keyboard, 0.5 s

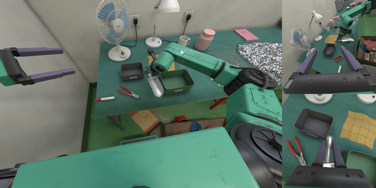R 46 465 441, -22 81 55, 93 0 38, 21. L -252 213 249, 68 37 63, 58 25 -77, 80. Camera 1334, 0 87 50, 100 0 0

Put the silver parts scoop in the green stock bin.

R> d36 r36 s1 i3 q20 j2 x21
